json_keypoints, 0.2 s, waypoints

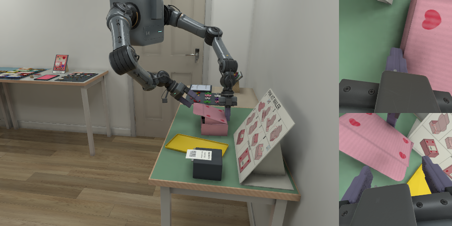R 383 -115 163, 75 30 -59, 65 -49 58, 94. L 549 -8 56, 13 -24 -96, -92 -38 -3, 0. Base. Camera 846 -1294 605, -42 83 -37, 89 45 -1
{"right": {"points": [293.4, -150.5, 234.4, 346.1, -86.6, 130.6, 420.4, -142.4, 196.4]}, "left": {"points": [532.7, 20.5, 171.5, 539.5, -11.9, 55.7, 558.0, -4.3, 56.4]}, "base": [0.0, 0.0, 0.000]}

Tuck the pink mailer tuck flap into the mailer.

{"right": {"points": [305.3, -145.4, 218.1, 361.6, -81.0, 116.5, 433.5, -137.8, 184.2]}, "left": {"points": [534.6, 21.4, 171.5, 540.5, -11.9, 55.9, 559.0, -4.4, 56.4]}, "base": [-0.2, 0.0, 0.001]}
